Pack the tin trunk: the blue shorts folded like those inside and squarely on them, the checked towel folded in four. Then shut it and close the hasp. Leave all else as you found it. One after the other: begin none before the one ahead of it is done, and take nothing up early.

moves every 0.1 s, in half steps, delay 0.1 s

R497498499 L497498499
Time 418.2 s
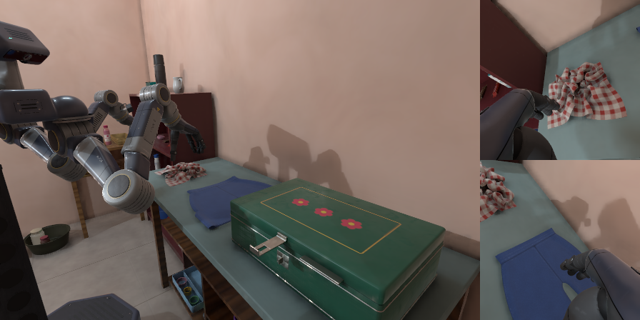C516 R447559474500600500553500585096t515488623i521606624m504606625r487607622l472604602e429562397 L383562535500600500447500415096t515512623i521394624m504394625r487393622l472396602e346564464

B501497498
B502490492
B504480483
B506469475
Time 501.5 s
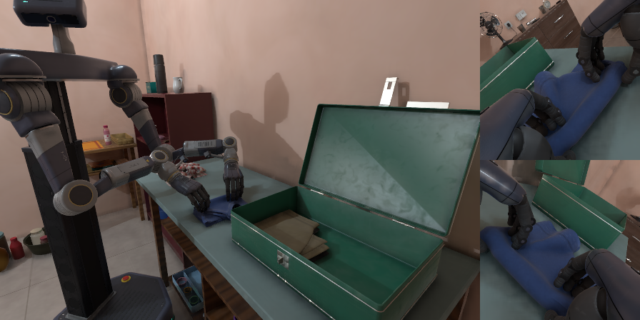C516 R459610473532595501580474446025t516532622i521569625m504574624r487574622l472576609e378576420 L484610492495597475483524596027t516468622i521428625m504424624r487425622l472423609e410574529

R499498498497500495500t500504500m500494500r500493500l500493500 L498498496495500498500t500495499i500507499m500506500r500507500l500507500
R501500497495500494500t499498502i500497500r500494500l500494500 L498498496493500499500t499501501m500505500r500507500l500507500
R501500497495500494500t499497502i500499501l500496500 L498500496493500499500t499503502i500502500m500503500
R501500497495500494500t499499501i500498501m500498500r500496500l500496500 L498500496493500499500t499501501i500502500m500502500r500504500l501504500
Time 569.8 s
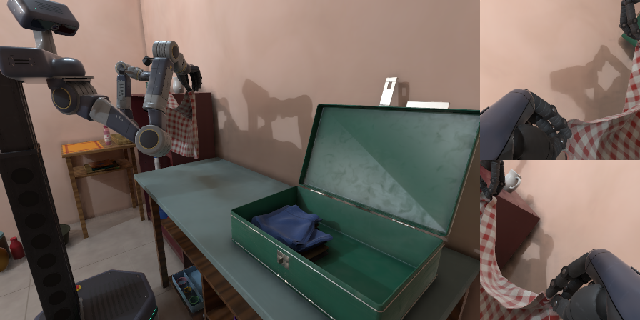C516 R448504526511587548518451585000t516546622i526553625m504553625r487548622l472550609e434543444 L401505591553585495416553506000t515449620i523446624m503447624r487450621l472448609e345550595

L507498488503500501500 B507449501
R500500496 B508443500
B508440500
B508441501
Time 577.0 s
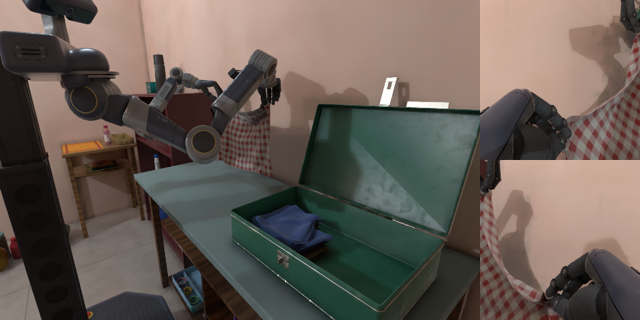C516 R523518503510587549518450585000t516547622i526553625m504553625r487547622l472550609e473539419 L470518576550587494414550509000t515449620i523446624m503447624r487450621l472448609e384547557

hold
hold
hold
hold
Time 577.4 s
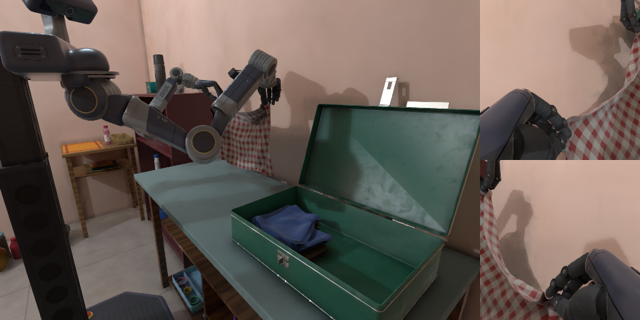C516 R523518503510587549518450585000t516547622i526553625m504553625r487547622l472550609e473539419 L470518576550587494414550509000t515449620i523446624m503447624r487450621l472448609e384547557

hold
hold
hold
hold
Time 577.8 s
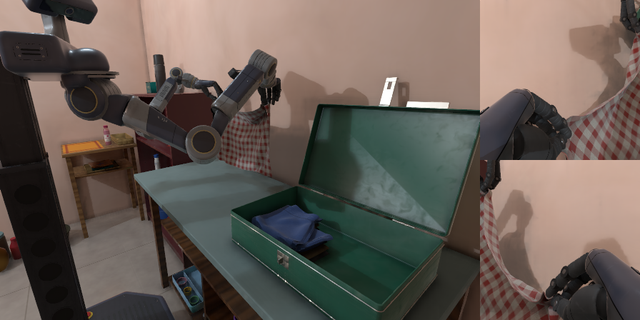C516 R523518503510587549518450585000t516547622i526553625m504553625r487547622l472550609e473539419 L470518576550587494414550509000t515449620i523446624m503447624r487450621l472448609e384547557

hold
hold
hold
hold
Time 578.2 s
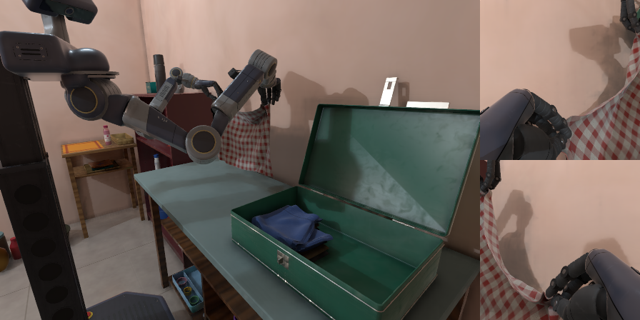C516 R523518503510587549518450585000t516547622i526553625m504553625r487547622l472550609e473539419 L470518576550587494414550509000t515449620i523446624m503447624r487450621l472448609e384547557

hold
hold
hold
hold
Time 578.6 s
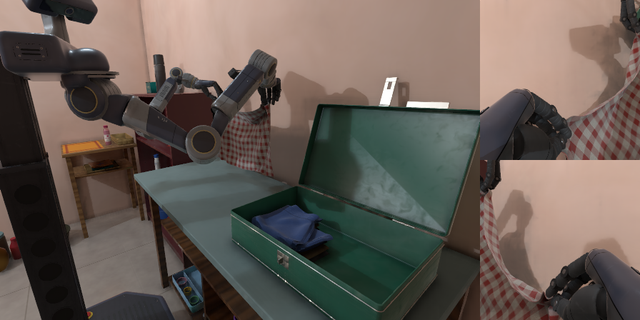C516 R523518503510587549518450585000t516547622i526553625m504553625r487547622l472550609e473539419 L470518576550587494414550509000t515449620i523446624m503447624r487450621l472448609e384547557

hold
hold
hold
hold
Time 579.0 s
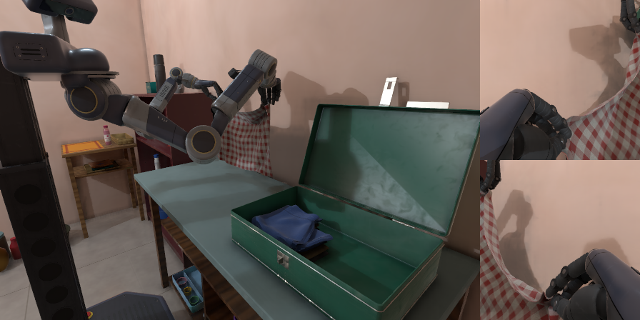C516 R523518503510587549518450585000t516547622i526553625m504553625r487547622l472550609e473539419 L470518576550587494414550509000t515449620i523446624m503447624r487450621l472448609e384547557

hold
hold
hold
R499522498498500501500 L497524499501500502500
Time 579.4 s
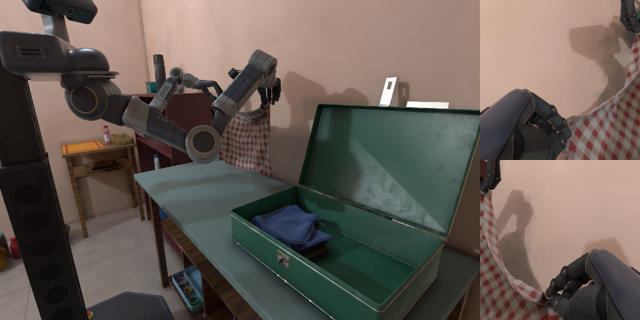C516 R523518503510587549518450585000t516547622i526553625m504553625r487547622l472550609e473539419 L470518576550587494414550509000t515449620i523446624m503447624r487450621l472448609e384547557

R499548498496500502500 L498548501500500504500
R499556498494500501500 L496556502500500504500
R499552498494500501500 L496554502501500506500
R495550498496500500500 L495550498501500506500
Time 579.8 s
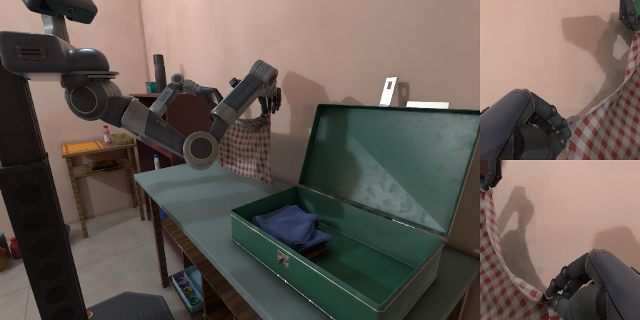C516 R523530503509589545518454587000t516547622i526553625m504553625r487547622l472550609e470545419 L470530577546589495412547509000t515449620i523446624m503447624r487450621l472448609e381553554

R491548495496500500500 L491546495500500504500
R480544487494500501500 L483544488502500504500
R471542481e480528481 L472542480503500505500
R466540476496500500500 L465540475501500506500
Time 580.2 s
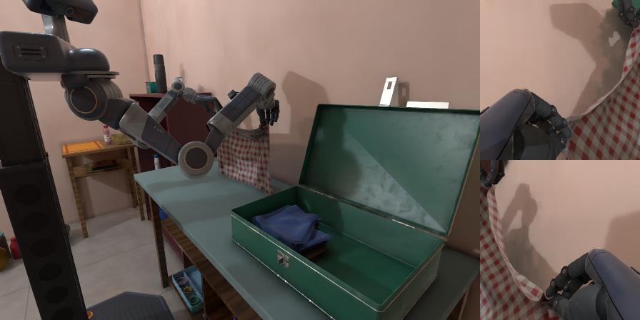C516 R520540500509590542519457588000t516547622i526553625m504553625r487547622l472550609e465551416 L466540574543590496410543510000t515449620i523446624m503447624r487450621l472448609e377559550

R463538474494500501500 L463538474500500504500
R464536476495500503500 L464536476500500504500
R464534477495498503500 L465536475501502506500
R464532476 L465534475501502506500
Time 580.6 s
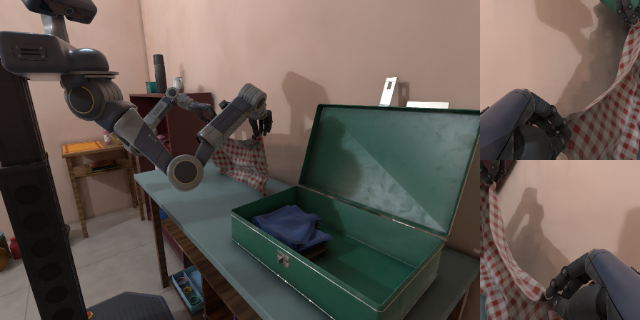C516 R512549495508592539519461590000t516547622i526553625m504553625r487547622l472550609e459558412 L459549569539592496409540510000t515449620i523446624m503447624r487450621l472448609e371566545

R463530474496498500500 L464530476500502504500
R461530475494498501500 L462528472500502504500
R461530475 L462528472500502504500
R460528473496498502500 L460530473500502504500
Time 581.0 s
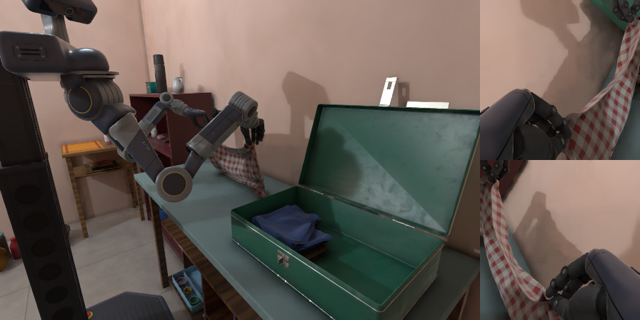C516 R504556489508593536518463591000t516547622i526553625m504553625r487547622l472550609e451565409 L451556563536593496408537511000t515449620i523446624m503447624r487450621l472448609e365572539

R459526471495498503500 L460530473500502504500
R459526471494498501500 L459528471501502506500
R460528473494498501500 L459526471501502506500
R460528473 L459526471500502504500
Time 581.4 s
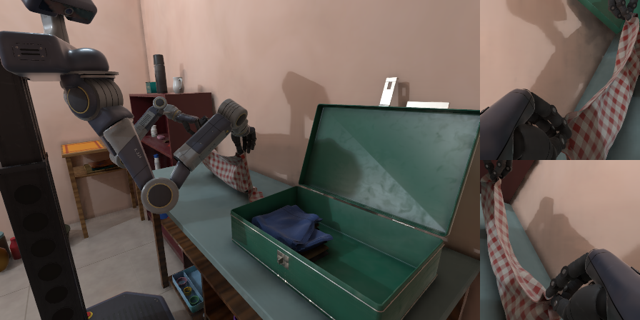C516 R495562483506594532517467593000t516547622i526553625m504554625r487547622l472550609e442571407 L442562557533594496406533513000t515449620i523446624m503447624r487450621l472448609e359577532

R460526473496498502500e460520491 L462528472500502504500
R460526473494498501500 L462528472501502506500
R460528473494498501500 L460528473501502506500
R460528473494498501500 L460526473500502504500
